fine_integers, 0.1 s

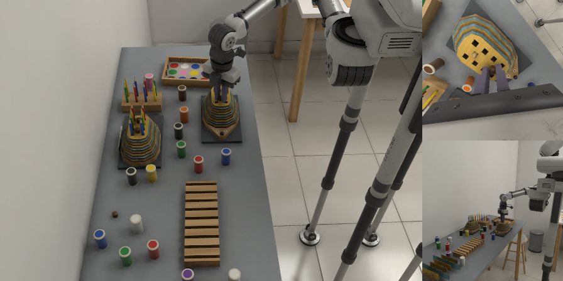R 564 -165 105, 1 1 -100, -81 59 0, 14. Base. Camera 642 919 1032, -3 -69 -72, -100 4 0
56389,-16543,10526,-14203,27931,53,1448,0,0,0

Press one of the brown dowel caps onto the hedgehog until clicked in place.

56390,-16544,10926,-14202,27931,70,1311,0,-18,-1
